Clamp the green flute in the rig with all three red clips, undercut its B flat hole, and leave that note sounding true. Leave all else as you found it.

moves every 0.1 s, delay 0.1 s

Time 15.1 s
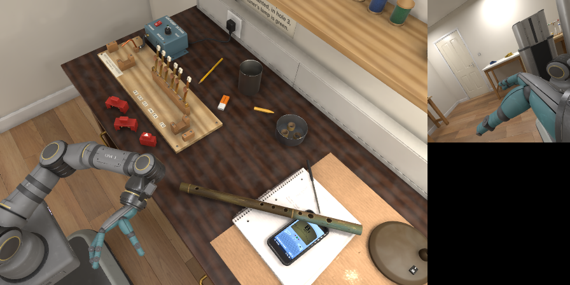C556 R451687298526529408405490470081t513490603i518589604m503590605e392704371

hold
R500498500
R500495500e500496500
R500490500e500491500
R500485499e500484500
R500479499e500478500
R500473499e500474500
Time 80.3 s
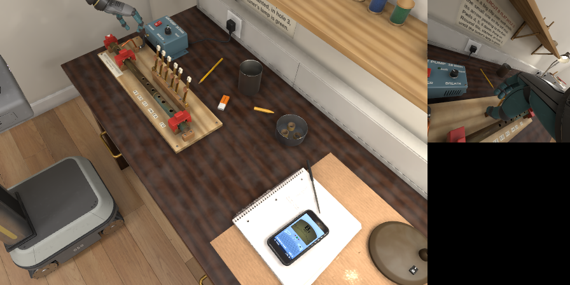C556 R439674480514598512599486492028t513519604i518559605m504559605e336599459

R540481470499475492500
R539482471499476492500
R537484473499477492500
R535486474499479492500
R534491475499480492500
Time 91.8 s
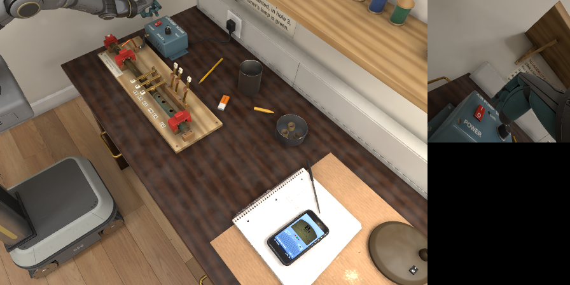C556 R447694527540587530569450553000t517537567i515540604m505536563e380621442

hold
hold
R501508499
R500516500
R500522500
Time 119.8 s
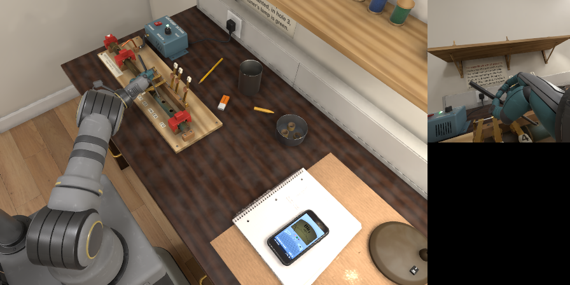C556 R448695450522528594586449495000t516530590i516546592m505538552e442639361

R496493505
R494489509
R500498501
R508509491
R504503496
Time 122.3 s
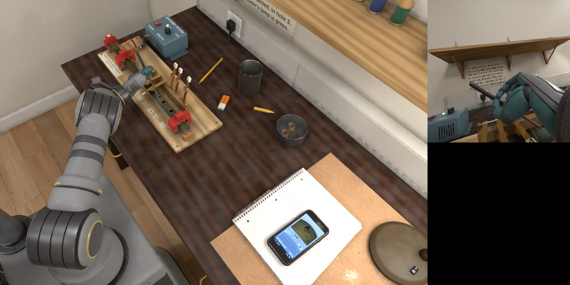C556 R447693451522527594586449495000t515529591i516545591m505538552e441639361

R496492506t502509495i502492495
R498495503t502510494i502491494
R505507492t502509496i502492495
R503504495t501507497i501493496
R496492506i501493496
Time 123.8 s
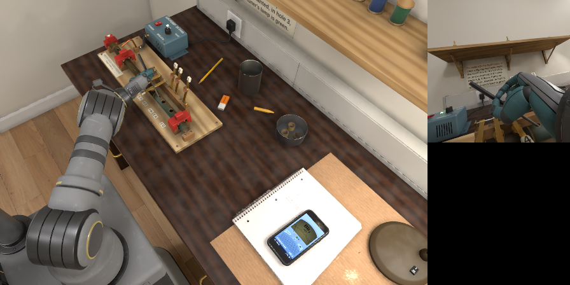C556 R447693452522527594586449495000t516530591i517545592m505538552e442639361

R503503496i500493495
R496491506t501507496
R498495503t502508496
R505507492t501507496i501493496
R504505495
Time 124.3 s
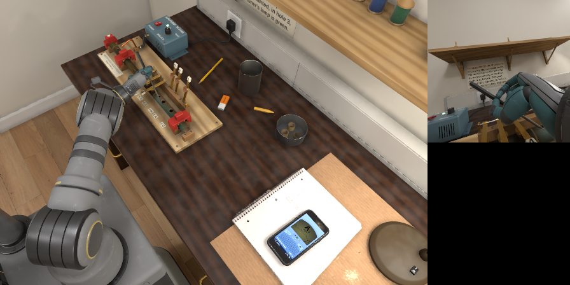C556 R448694450522527594586449495000t515530590i516545592m505538552e442639361

R497493505
R496491507t502508496i502492495
R501500499t501507497i501493496
R505507493
Ri501493495
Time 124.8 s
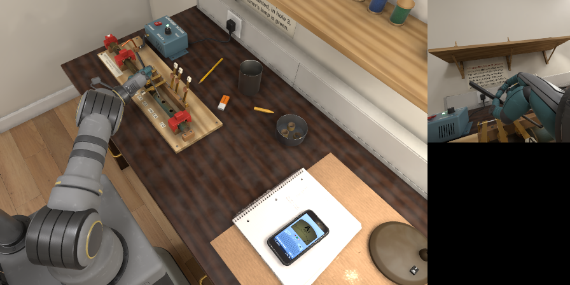C556 R447694451522527594586449495000t515530590i516545592m505538552e442639361

R503503496
hold
hold
hold
hold
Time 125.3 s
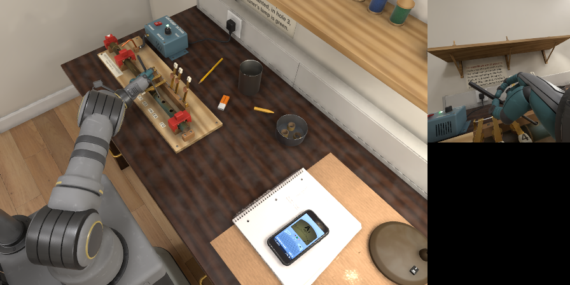C556 R448695450522527594586449495000t516530591i518545592m505538552e443639361

hold
hold
hold
hold
R497493505
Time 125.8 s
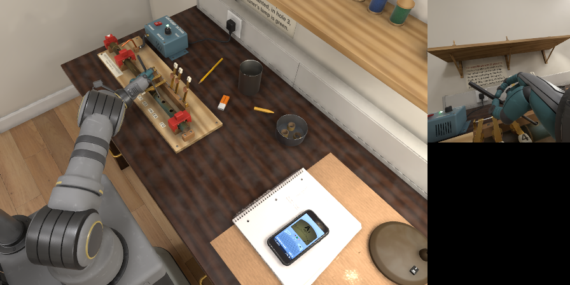C556 R448695450522527594586449495000t516530591i518545592m505538552e443639361

R495489509
R501498501
R507509491
R503502496t501508495i499492495
R495490507t501507496
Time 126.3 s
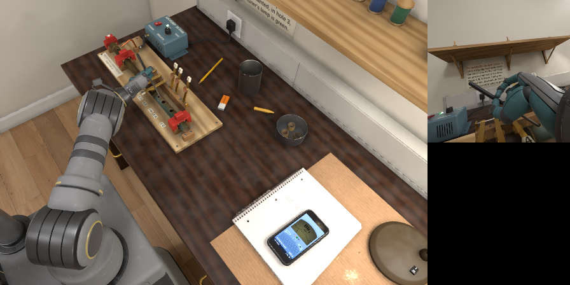C556 R448695450522527594586449495000t515530590i516545592m505538552e443639361

R498494504i501493496
R505507493
R503503496
R496492506
R498495503
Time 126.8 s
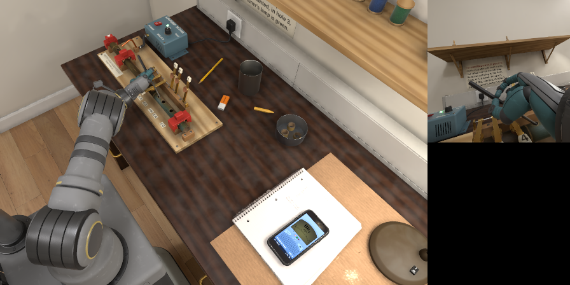C556 R448694450522528594586449495000t516530590i518545592m505538552e442639361

R505507493
R503503496t500508496i499492495
R497491506
R499495503t501507496
R506507493i501493496
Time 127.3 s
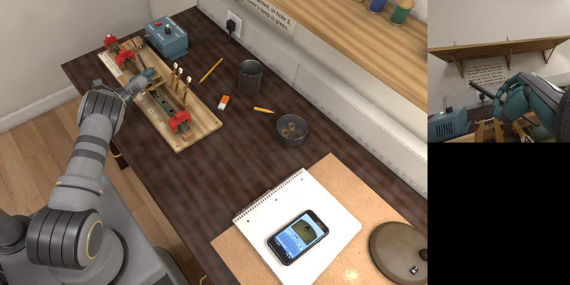C556 R447693452522527594586449495000t515530590i516545592m505538552e442639361

R503504496
R496492506
R498495503
R505507493
R503503496
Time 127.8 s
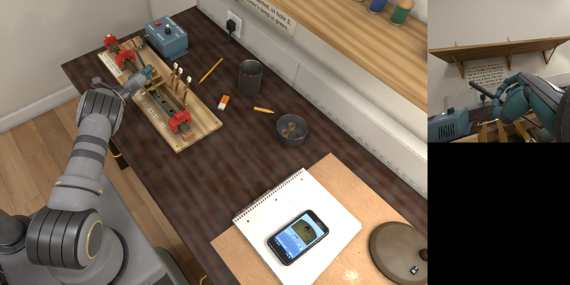C556 R448694450522527594586449495000t516530590i517545592m505538552e442639361

R496492506
R498495503
R505507493
R504503496
R497491506
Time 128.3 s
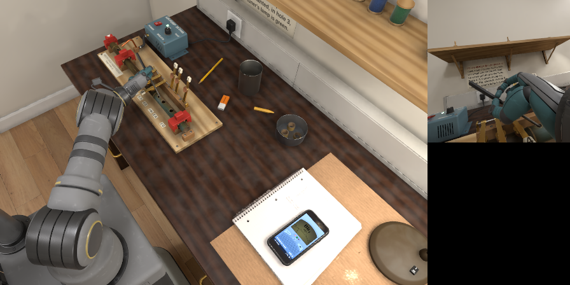C556 R448695450522528594586449495000t516530590i517545592m505538552e443639361

R499495503
R505507493
R503504496
R496492506
R498495503
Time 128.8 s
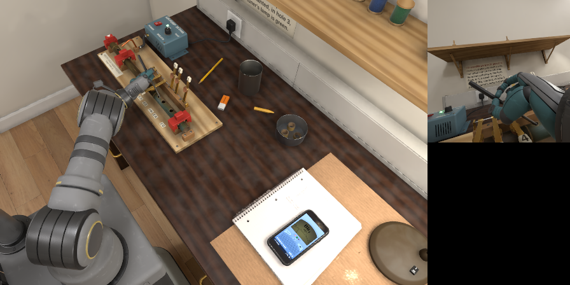C556 R448694450522528594586449495000t516530590i517545592m505538552e442639361

R505507492
R503503496
R496491506
R498495503
R506507493
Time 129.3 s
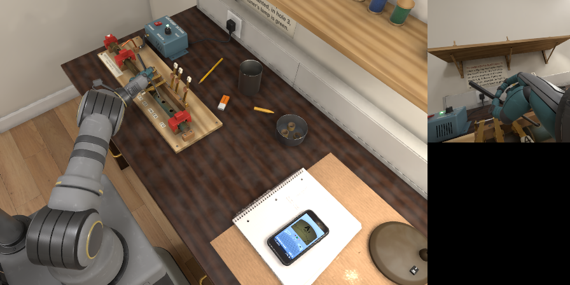C556 R447693452522527594586449495000t516530590i518545592m505538552e442639361

R504504496
R497492506
R498495503
R505507493
R503503496
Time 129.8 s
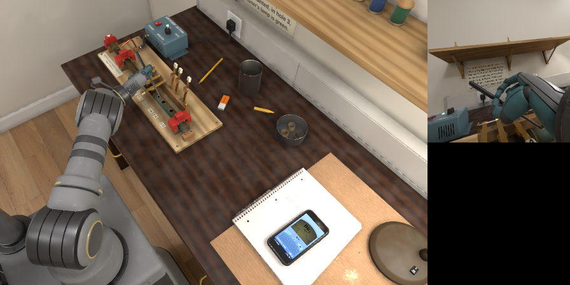C556 R447693451522527594586449495000t516530590i518545592m505538552e442639361

R496492506
R498495503
R505507492
R504504495
R497492505
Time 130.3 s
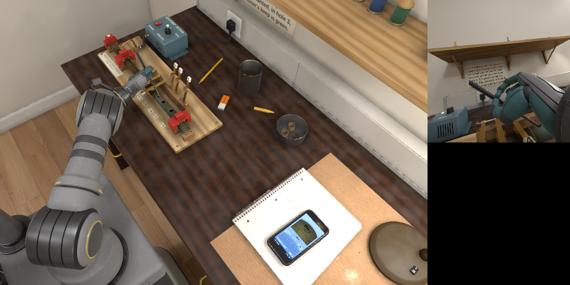C556 R448695450522528594586449495000t516530590i518545592m505538552e442639361

R496491507
R501500499
R506507493
hold
R503503496
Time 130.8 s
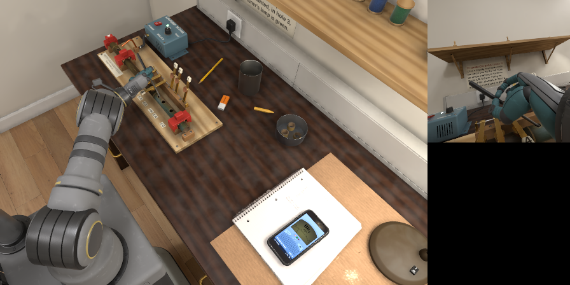C556 R448694450522528594586449495000t516530590i518545592m505538552e442639361

hold
Rt501507497i500492494
hold
R500499500
R497493505
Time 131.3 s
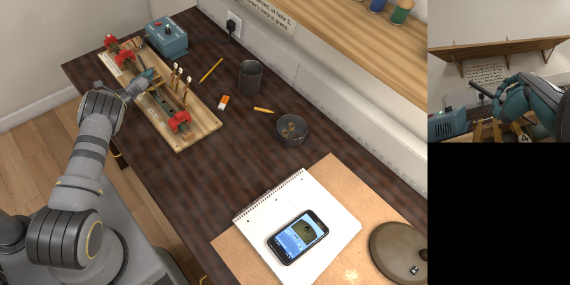C556 R448695450522528594586449495000t517530590i518545592m505538552e442639361

R494489509
R500498501
R507509491
R504503496
R496490507
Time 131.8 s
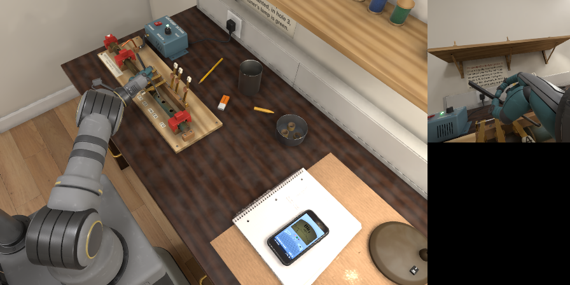C556 R448695450522528594586449495000t517530591i518545592m505538552e442639361

R498494504
R505507493
R503504496
R496492506
R498495503
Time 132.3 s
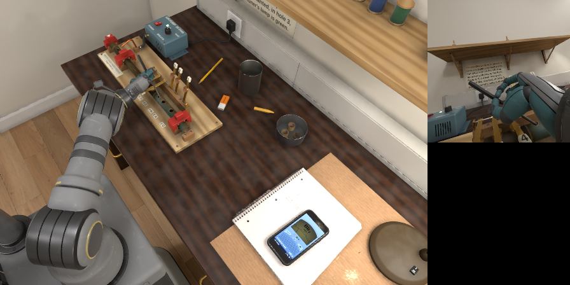C556 R448694450522528594586449495000t517530591i518545592m505538552e442639361

R505507493
R504503496
R496491506
R498495503
R505507493
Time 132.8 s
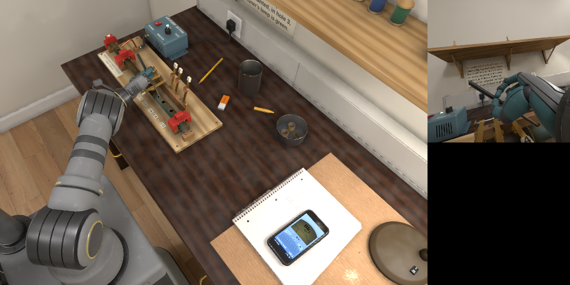C556 R447693452522527594586449495000t517530591i518545592m505538552e441639361

R504504496
R497491506
R498495503
R505507493
R503504496
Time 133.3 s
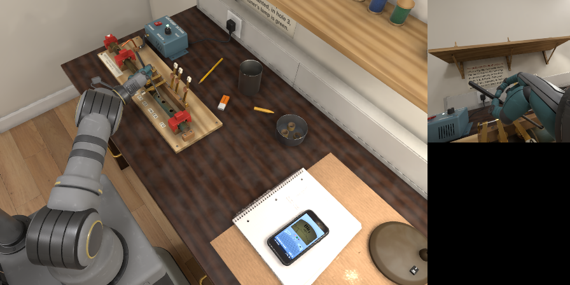C556 R447693451522527594586449495000t517530591i518545592m505538552e442639361

R496492506
R498495503
R505507492
R504503496
R497491506
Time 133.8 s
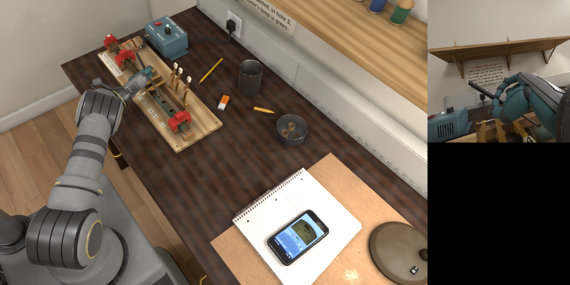C556 R448695450522528594586449495000t517530591i518545592m505538552e442639361

R498495503
R505507493
R503504496
R497491506
R498495503
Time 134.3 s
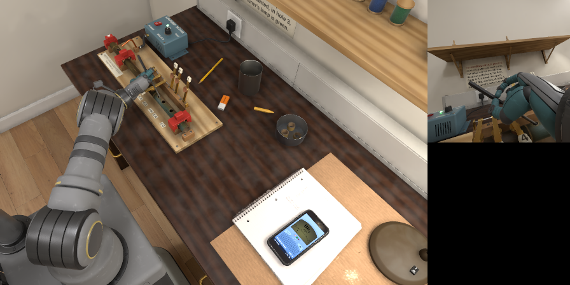C556 R448694450522528594586449495000t517530591i518545592m505538552e442639361

R505507493
R504504496
R497491506
R498495503
R505507493
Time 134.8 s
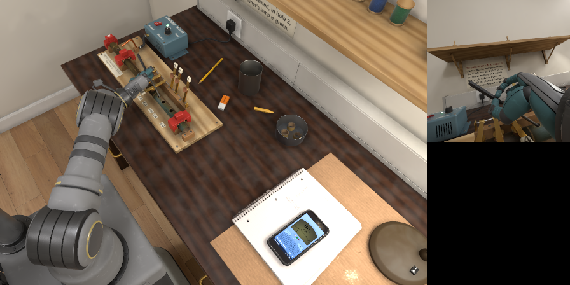C556 R447693452522527594586449495000t517530591i518545592m505538552e441639361

R503504496
R496491506
R498495503
R505507493
R504504496
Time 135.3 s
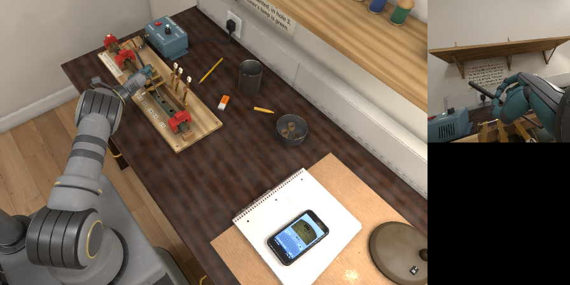C556 R447693451522527594586449495000t516530591i518545592m505538552e442639361

R497491506
R498495503
R505507492
R504505495
R497492505
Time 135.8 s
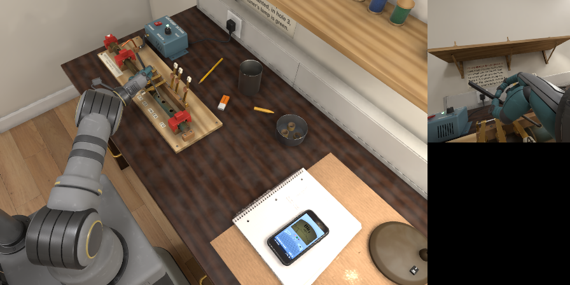C556 R448695450522528594586449495000t517530591i518545592m505538552e442639361

R496491507
R501499499
R506507493
hold
hold
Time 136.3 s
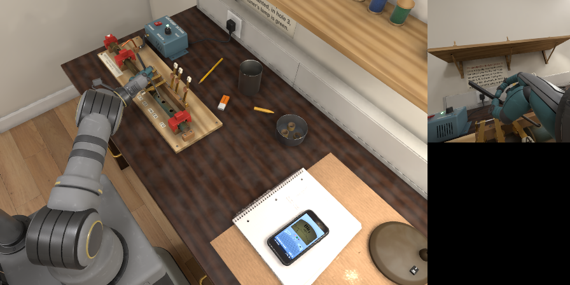C556 R448694450522528594586449495000t517530591i518545592m505538552e442639361

R501501498
hold
hold
hold
R497492505
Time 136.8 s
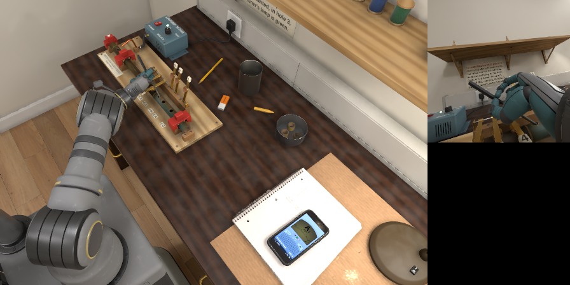C556 R448695450522528594586449495000t517530591i518545592m505538552e442639361

R494489509
R500497501
R507509491
R504503496
R496490507
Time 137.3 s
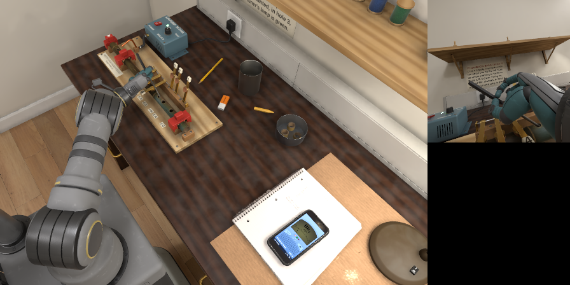C556 R448695450522528594586449495000t517530591i518545592m505538552e442639361

R497494504
R505507493
R503504496
R497492506
R498495503
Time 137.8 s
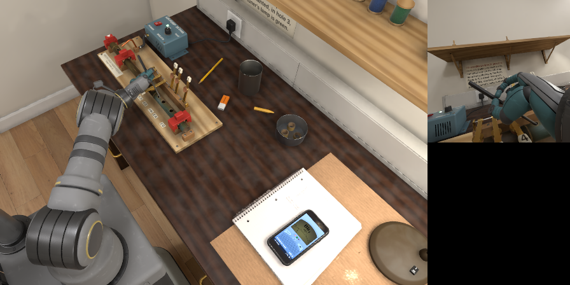C556 R447693451522527594586449495000t517530591i518545592m505538552e442639361

R505507493
R503504496
R496492506
R498495503
R505506493
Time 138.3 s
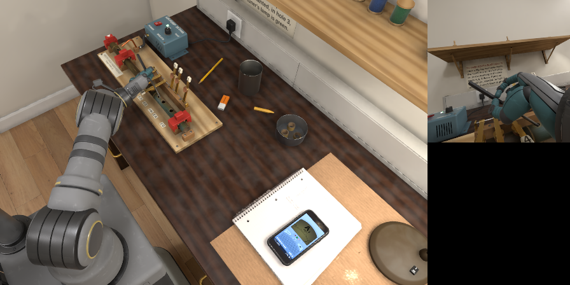C556 R447693452522527594586449495000t516530591i518545592m505538552e441639361

R504503496
R497491506
R498495503
R505507493
R503504496i499493495
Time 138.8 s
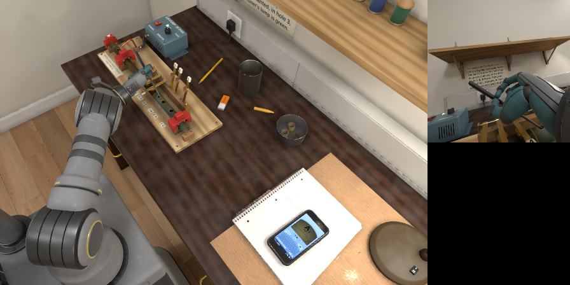C556 R448694450522528594586449495000t516530591i518545592m505538552e441639361

R497492506
R498495503
R505507493t502509496i501493497
R503503496t502508496i501494497
R496492506
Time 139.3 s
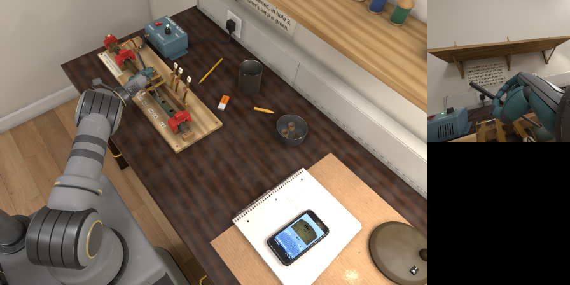C556 R448695450522528594586449495000t516530590i516546592m505538552e442639361

R498495503t502508496i502492495
R505507492t502509495i502491494
R504503496
R497491506t501507497i500492495
R498495503t501507496
